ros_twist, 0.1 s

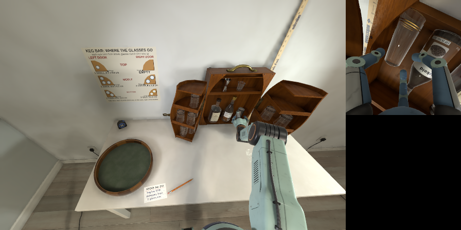R 739 -378 115, 94 -34 -9, 35 94 6, 59, tips 0 -53 147, 26 15 147, -26 15 146. Base. Head -3 43. Camera 53 206 784, 73 -4 -68, -5 -100 0

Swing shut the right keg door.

twist: {linear: {x: -0.008, y: -0.002, z: -0.002}, angular: {x: 0.00, y: 0.00, z: 0.00}}
gripper: {position: 0.059}
thumb: {thumb_x: 0.000, thumb_y: 0.000, thumb_z: 0.000}
index: {index_x: 0.000, index_y: 0.000, index_z: 0.000}
middle: {middle_x: 0.000, middle_y: 0.000, middle_z: 0.000}
cmd_vel: {linear: {x: 0.000, y: 0.000}, angular: {z: 0.00}}
head: {pan: 0.00, tilt: 0.00}
